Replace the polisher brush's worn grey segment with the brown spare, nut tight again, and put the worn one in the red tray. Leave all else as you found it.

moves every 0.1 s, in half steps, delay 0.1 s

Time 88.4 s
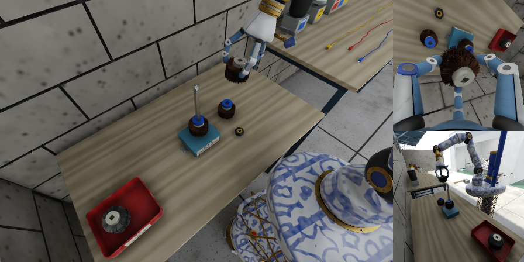C556 R530586364463590478422457455074t500456646i540522647m461522646e590508308

R413436457500480500500
R412444456500478500500
R413448457500478500500
R422454460499480501500
R442466468500484503500
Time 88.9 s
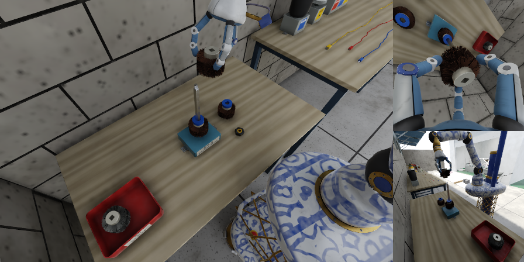C556 R506569351469591471433458439074t500456646i540523647m461522646e580511311

R463480481500490503500
R483490492
hold
R500498500500500500500
R501500501
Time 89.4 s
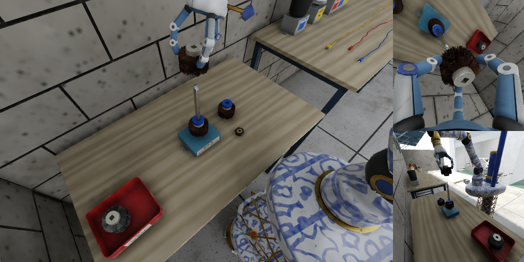C556 R499565347470590469438457435074t500456646i540523647m461523646e577512312

hold
hold
R500510500503500497500
R499522501506502494500
R497534500507502493500
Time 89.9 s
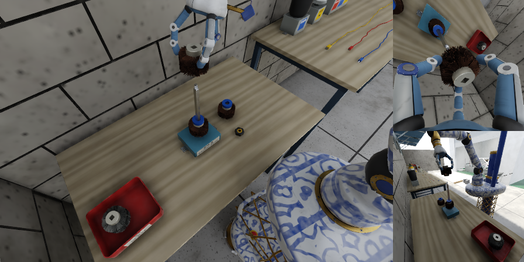C556 R499566347471591470437458434074t500456646i540523647m461523646e577512312

R497540500507502493500
R500538500
R501528501
R501514501
Ri480493496m519494496
